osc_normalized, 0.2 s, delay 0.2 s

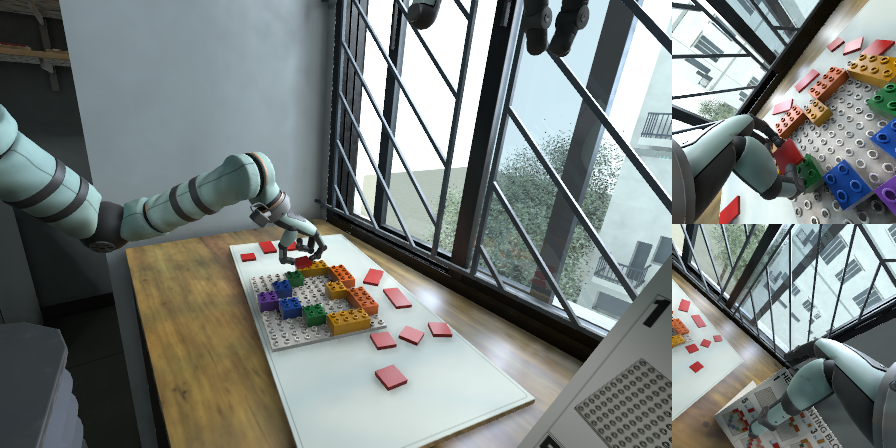R 470 -170 402, 0 0 -100, 100 0 0, 81, tips 13 -10 103, 18 89 104, 3 90 105. L 540 245 57, -1 1 -100, -100 6 1, 16, tips 14 -20 90, 14 -60 91, 5 -38 53. Camera 296 -316 356, 47 82 -33, 88 -48 5

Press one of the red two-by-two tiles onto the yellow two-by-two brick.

[-0.001, -0.002, 0.000, 0.000, 0.000, 0.000, -1.00, 0.000, 0.000, 0.000, 0.000, 0.000, 0.000, 0.000, 0.000, 0.000, 0.087, -0.139, -0.033, 0.007, 0.011, -0.021, 0.97, 0.000, 0.000, 0.000, 0.000, 0.000, 0.000, 0.000, 0.000, 0.000]
